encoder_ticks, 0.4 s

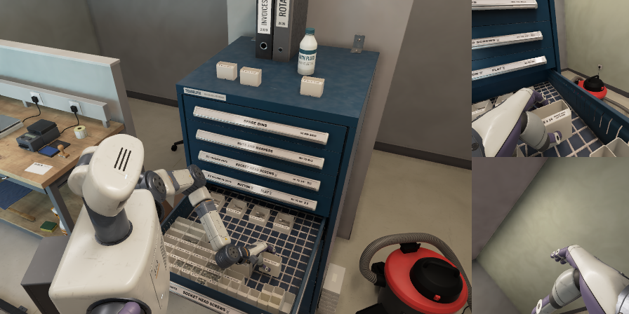R joints 50 98 41 105 103 -80 97, 244 -395 1001, 71 71 -6, 70 -67 25, 96, tips 15 -12 123, 21 106 124, 4 106 125, -13 107 122, -28 104 102. L joints 28 54 -83 108 -23 -78 151, 470 293 133, 54 -12 -83, -54 -81 -24, 37, tips 15 -19 124, 21 -72 125, 4 -69 125, -13 -67 122, -28 -90 109. Torso joints 869. Base. Camera 294 -518 1277, 5 80 -60, 100 -7 -2
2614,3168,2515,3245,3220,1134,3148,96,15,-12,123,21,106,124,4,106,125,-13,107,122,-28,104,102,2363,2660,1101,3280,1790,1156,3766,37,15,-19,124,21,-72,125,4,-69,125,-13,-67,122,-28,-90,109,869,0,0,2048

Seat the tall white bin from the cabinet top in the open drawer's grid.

2615,3166,2516,3247,3219,1133,3149,96,15,-12,123,21,106,124,4,106,125,-13,107,122,-28,104,102,2343,2618,1093,3195,1762,1185,3801,23,14,-38,120,21,-62,123,4,-65,123,-12,-64,121,-28,-90,109,870,0,0,2048
